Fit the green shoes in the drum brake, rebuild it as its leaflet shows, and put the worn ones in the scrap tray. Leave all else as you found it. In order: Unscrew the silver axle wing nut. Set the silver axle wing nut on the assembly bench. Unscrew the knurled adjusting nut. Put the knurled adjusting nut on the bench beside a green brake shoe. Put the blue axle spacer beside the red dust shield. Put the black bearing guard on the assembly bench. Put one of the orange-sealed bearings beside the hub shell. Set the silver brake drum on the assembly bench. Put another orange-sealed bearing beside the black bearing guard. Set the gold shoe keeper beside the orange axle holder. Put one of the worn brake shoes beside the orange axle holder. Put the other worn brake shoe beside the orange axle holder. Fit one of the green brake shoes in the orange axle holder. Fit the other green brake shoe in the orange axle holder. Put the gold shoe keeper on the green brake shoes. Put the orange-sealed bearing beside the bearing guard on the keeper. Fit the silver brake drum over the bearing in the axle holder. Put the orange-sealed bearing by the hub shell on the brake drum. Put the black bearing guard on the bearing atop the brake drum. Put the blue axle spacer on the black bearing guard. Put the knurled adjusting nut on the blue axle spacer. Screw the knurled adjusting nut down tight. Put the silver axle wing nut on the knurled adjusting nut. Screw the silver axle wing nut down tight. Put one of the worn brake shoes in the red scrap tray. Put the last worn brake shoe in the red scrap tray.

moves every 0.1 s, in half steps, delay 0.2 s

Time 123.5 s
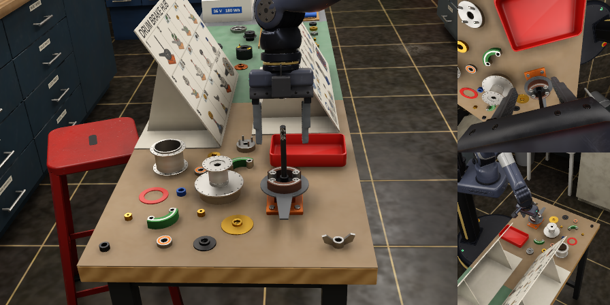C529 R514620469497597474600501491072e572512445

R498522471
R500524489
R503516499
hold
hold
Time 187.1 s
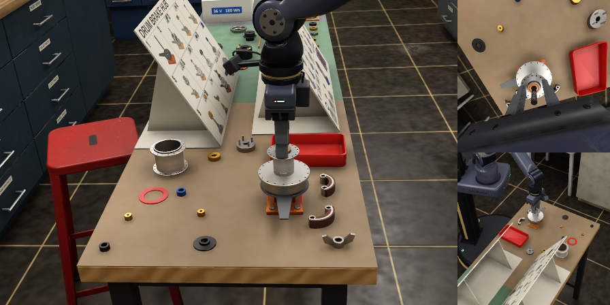C529 R513616457500600500513500599035e575505431

R503450499
R501434498500500500495
R497440497
R491460490500496500500
R474490478500490500500
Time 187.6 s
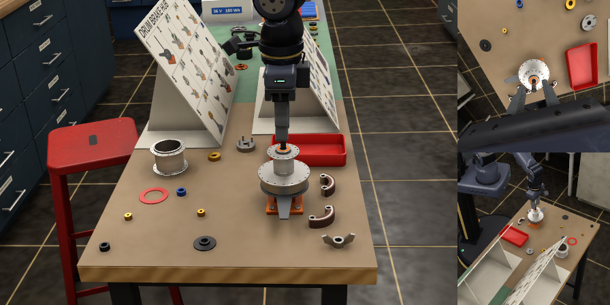C529 R513604457500600500513500599031e581501428

R457518465500486500500
R441540451500480500500
R429548442500476500500
R423552438500476500500
R421554437499476502500
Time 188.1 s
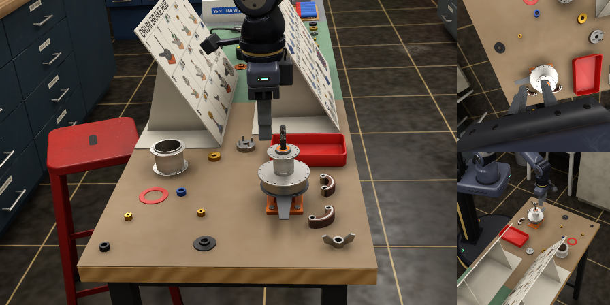C529 R501607448500600500500500600030e570507426

R426556441499474502500
R431562443500474500500
R447570457500482500500
R468570476499492502500
R487554489
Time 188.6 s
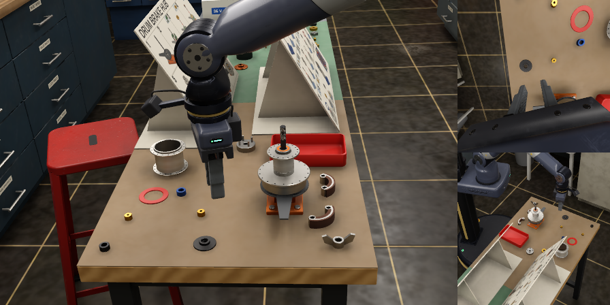C529 R481624431501600501477500597030e552522421

R497532497
R502514501
hold
hold
hold
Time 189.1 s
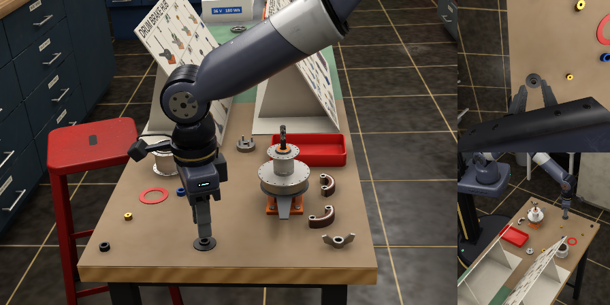C529 R478635429500600500475500597030e548527421

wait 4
R502506501
R502516501500498500500
R502524501
R503528499
R503522499
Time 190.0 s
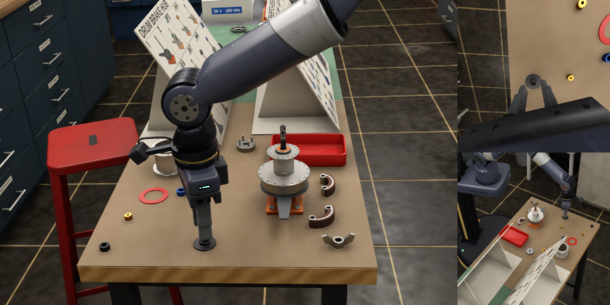C529 R478637429500600500474500597030e546528421

R502512501
hold
hold
R502498501500500500470
hold
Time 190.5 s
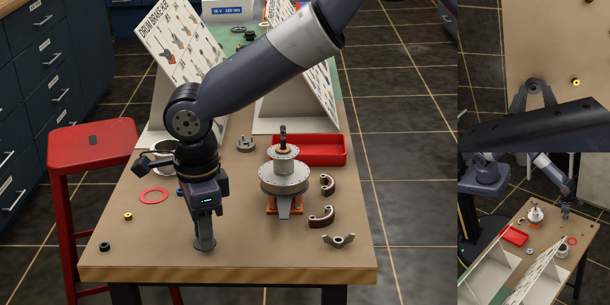C529 R478642429500600500474500597030e545530421

hold
hold
hold
hold
hold
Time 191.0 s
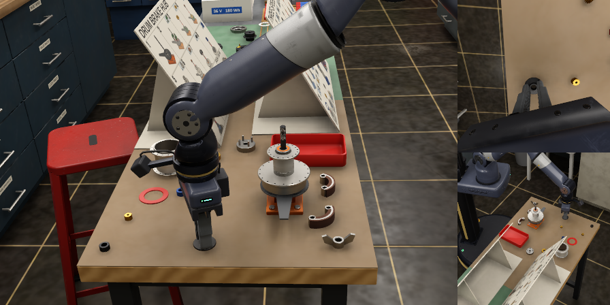C529 R478642429500600500474500597017e545530421

hold
R503486499
R503470499
R508446503
R514426509500502500500
R533414527500510500500
R553416541498518499500
R568422552498522499500
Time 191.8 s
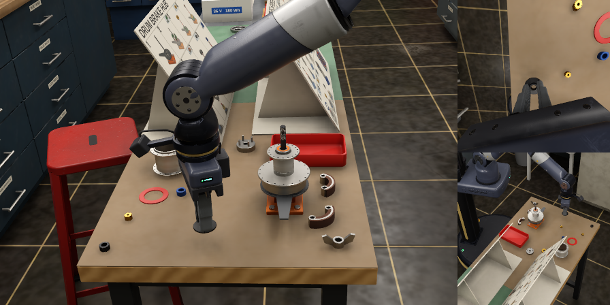C529 R480628430500600500476500597017e553521422

R576432560500524500500
R576440562501524498500
R576440562501524498500
R572442558501524498500
R566448552500520500500
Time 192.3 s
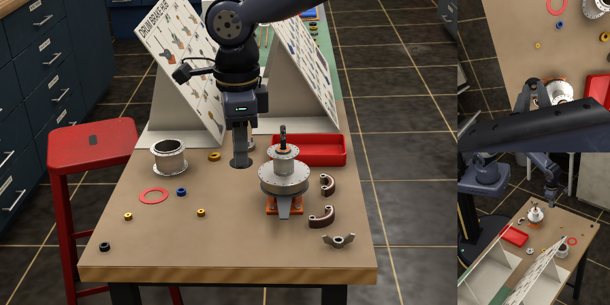C529 R497610444499600500495500600017e568508426

R553466541500516500500
R535486526501512498500
R518506515
R506518506
R502514501
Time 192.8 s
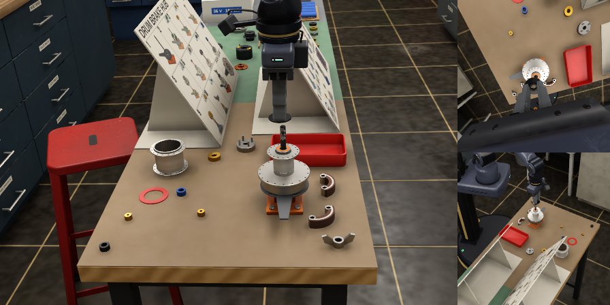C529 R512599456500600500512500599017e582501428

hold
R500500500
hold
hold
hold
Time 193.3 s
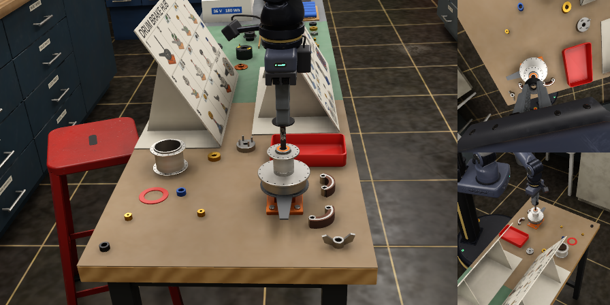C529 R513602457500600500513500599017e582501428

hold
R501500498
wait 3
R502504501
R502510501
R500516500
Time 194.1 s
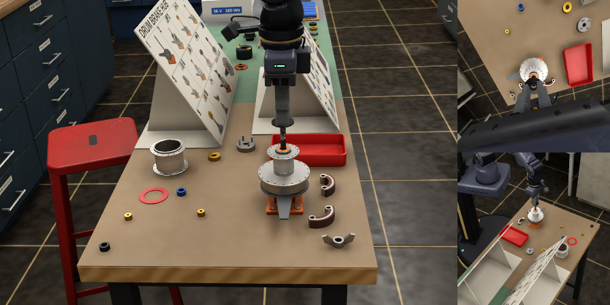C529 R513602457500600500513500599017e581501428

R500520500
R502532501
R502542501
R500538500
R500524500
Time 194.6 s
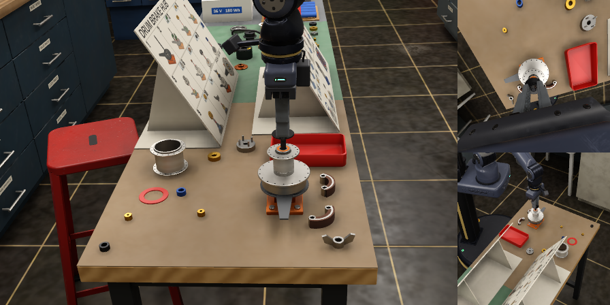C529 R513610457500600500513500599017e578503430

R502514501
R502510501
hold
R500504500
hold
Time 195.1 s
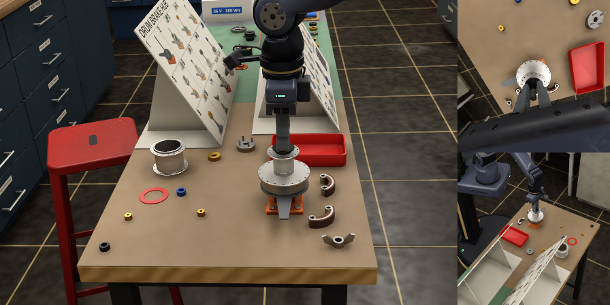C529 R513614457500600500513500599017e576504430

hold
R500500500500502500510
R500498500500502500511
hold
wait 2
R503496499
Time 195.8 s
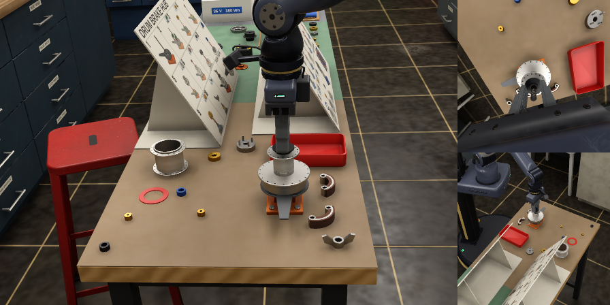C529 R513614457500600500514500599028e576504430

R503486499
R502474501
R502454501
R500440500500500500503
R491448501
R480474503
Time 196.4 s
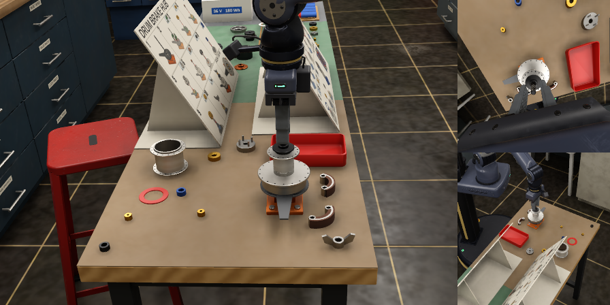C529 R513606457500600500514500599028e580502429

R461504509
R440528514
R419546517
R408552520
R403554520
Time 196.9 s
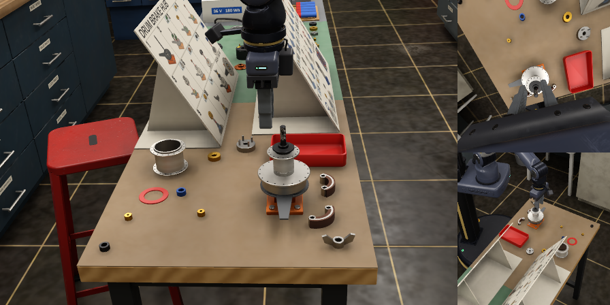C529 R502606459500600500514500599031e570509432

R403554520
R403556522
R407556522
R426560516
R450560509
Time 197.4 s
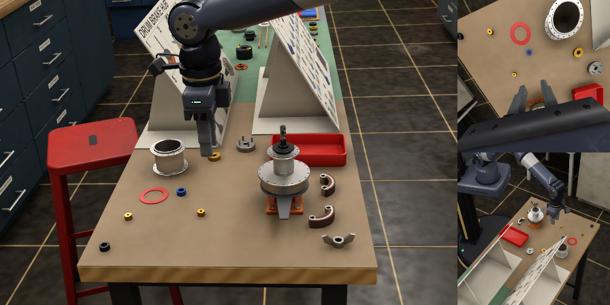C529 R478619465501600500514500599031e551527437

R473546505
R490532503
R499514502
hold
hold
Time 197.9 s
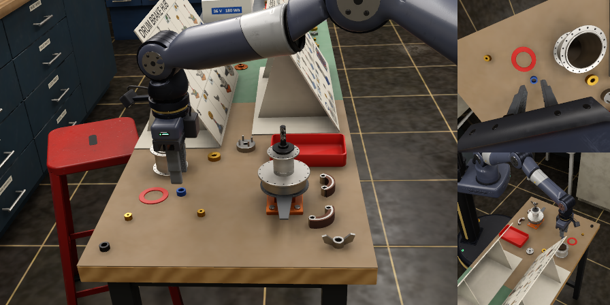C529 R466634467500600500514500599031e541546440

hold
hold
R503498499
hold
R503496499
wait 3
R503508499
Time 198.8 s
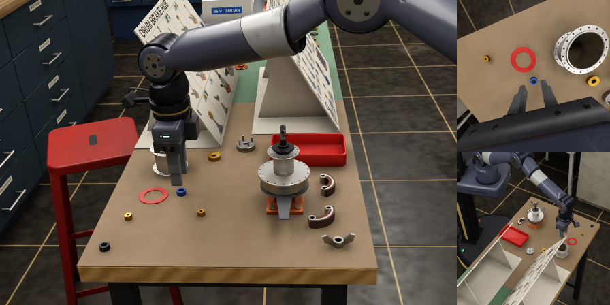C529 R466634467500600500514500599031e541545440

R503518499
R502528501
R502534501499498502500
R502526501
R502512501
R503504499
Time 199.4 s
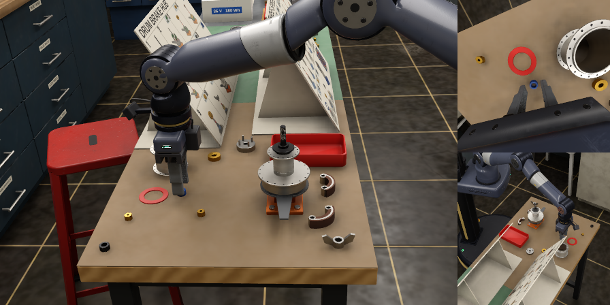C529 R466641467500600500513500599031e540549441

hold
hold
R502498501500500500469
hold
hold
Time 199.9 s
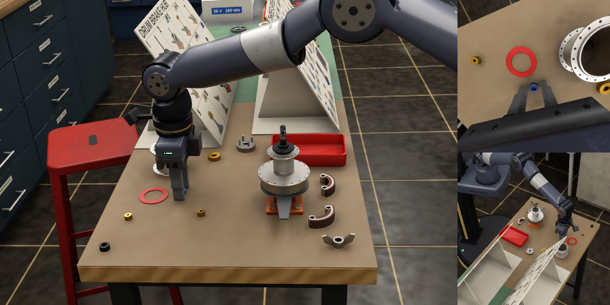C529 R466642467500600500513500599028e539549441

hold
hold
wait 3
R503484499
R503468499
R510442497
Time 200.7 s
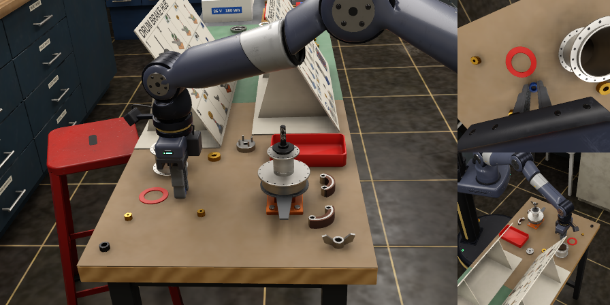C529 R466641467500600500513500599017e540548441

R519422494
R546412491
R571416485
R590426482
R599434479
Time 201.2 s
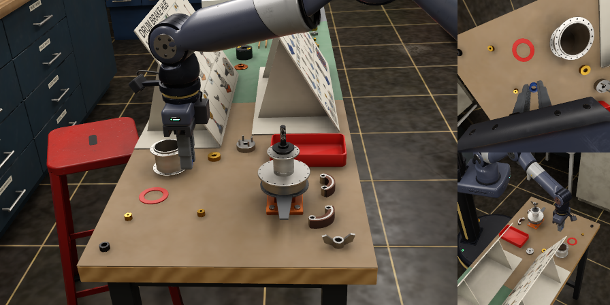C529 R472624466499600500513500599017e546536439

R604438478
R601442479
R599444479
R588450481
R569466485
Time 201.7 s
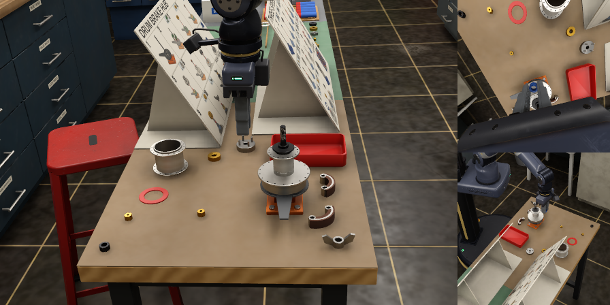C529 R502605460499600500513500599017e573506431

R548484490
R527504495
R511518500
R502514501
R500504500
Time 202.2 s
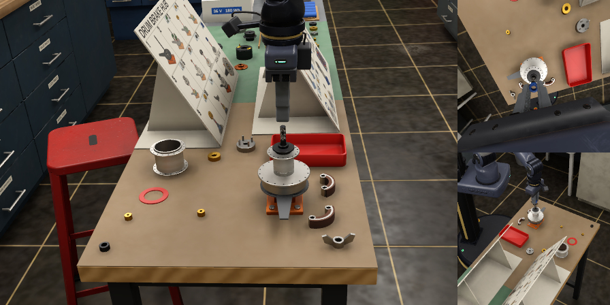C529 R513601457500600500513500599017e582501428

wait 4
R500500500
hold
R500500500
hold
hold
R500504500
R500510500500502500500
R501514498
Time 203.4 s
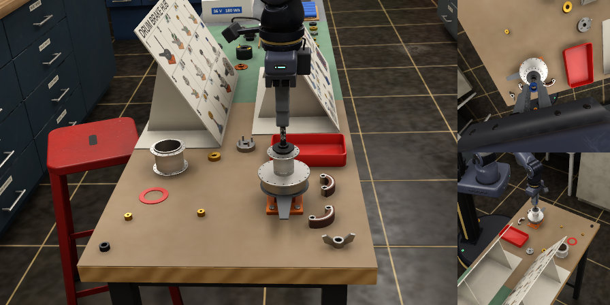C529 R513603457500600500513500599017e581501428

R503516499
R502526501
R499534502
R500530500
R502520501
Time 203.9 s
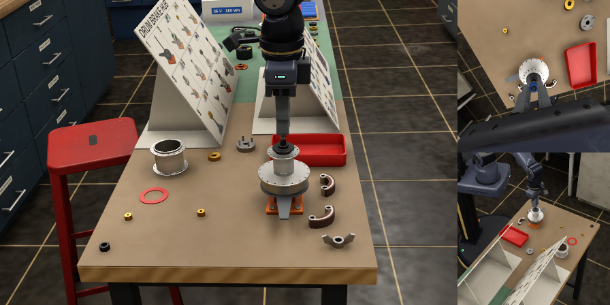C529 R513609457500600500514500599017e578503430

R502512501
R500508500
R500504500
hold
hold
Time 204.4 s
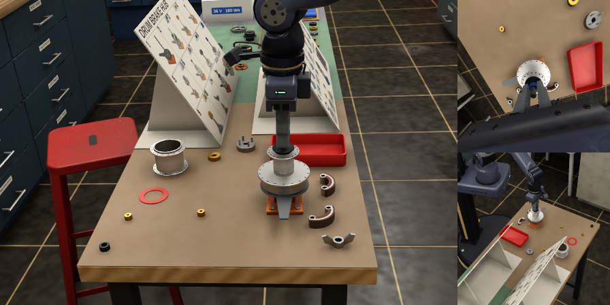C529 R513613457500600500514500599017e577504430

R500502500500500500510
R500500500500500500511
hold
R503496499
R503484499
R502470501
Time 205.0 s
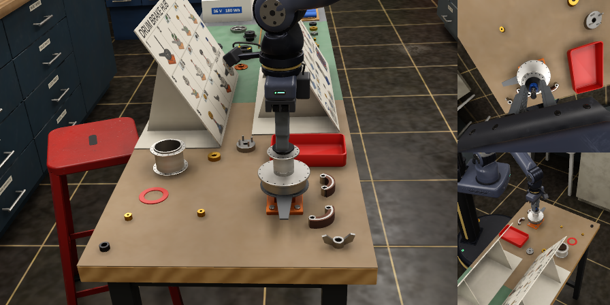C529 R513613457500600500514500599028e577504430

R502446501
R501428503500498500511
R494436511500488500500
R484460522500474500500
R472494537501450498500
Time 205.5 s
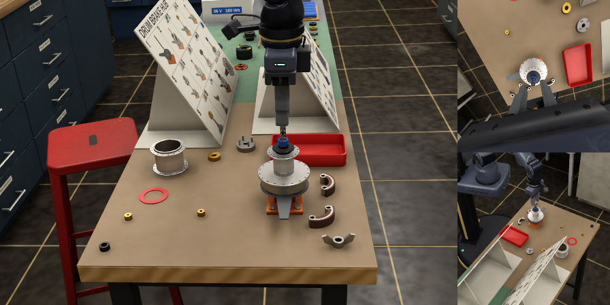C529 R512599458499600500510500600038e582501428

R463522550501426498500
R455540560500414500500
R451548565502410501500
R448552566502406501500
R448554568502404501500
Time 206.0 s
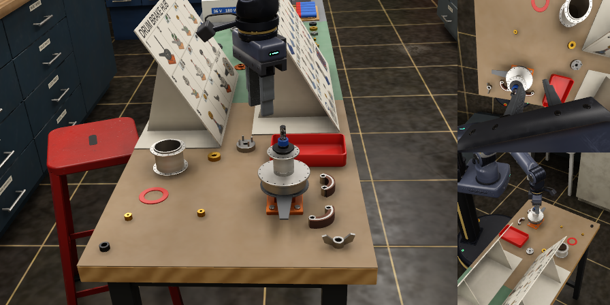C529 R502605472500600500445501584039e570510437

R448552566502406501500
R448552566502406501500
R448554566502406501500
R451554565501408503500
R459558553501426503500
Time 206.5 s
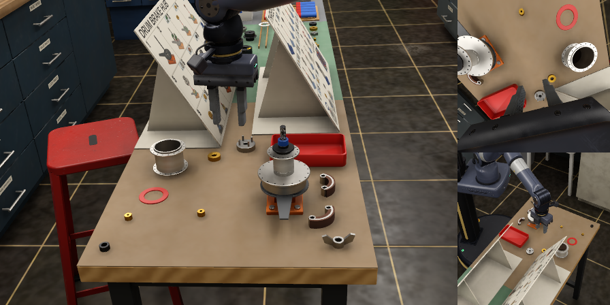C529 R488618489501600500402501518039e558525448

R472560537502446501500
R486550521502470501500
R495534507
R499514502
hold
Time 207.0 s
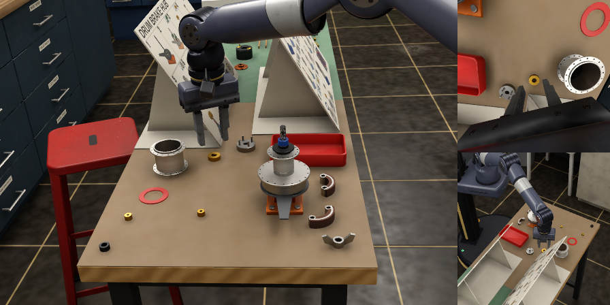C529 R480634500500600500406500466039e548546457

R501498498
hold
hold
hold
hold
R503496499
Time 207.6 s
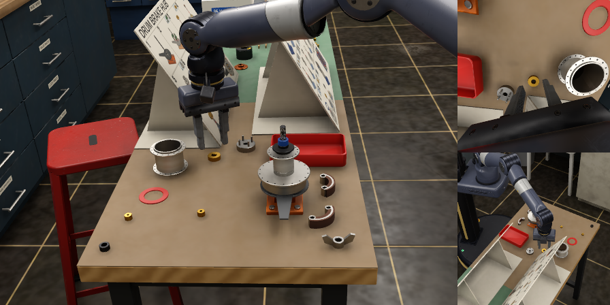C529 R480635499500600500406500467039e548547457

hold
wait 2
R503508499
R503518499
R503528499
R502532501
